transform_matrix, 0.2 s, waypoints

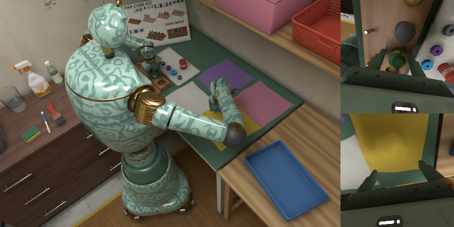R 390 -242 122, 0 0 -100, 0 -100 0, 110. L 345 299 53, 1 0 -100, 100 1 1, 63. Base. Camera -168 -846 1237, 27 56 -79, 80 -59 -14
right matrix: 1.000 0.000 -0.001 0.390 0.000 -1.000 0.000 -0.242 -0.001 0.000 -1.000 0.122; gripper: 0.110
left matrix: -0.007 1.000 0.009 0.345 1.000 0.007 -0.003 0.299 -0.003 0.009 -1.000 0.053; gripper: 0.063
base: 0.000 0.000 0.000

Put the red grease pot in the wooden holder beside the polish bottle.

left matrix: -0.007 1.000 0.010 0.345 1.000 0.007 -0.003 0.299 -0.003 0.010 -1.000 0.059
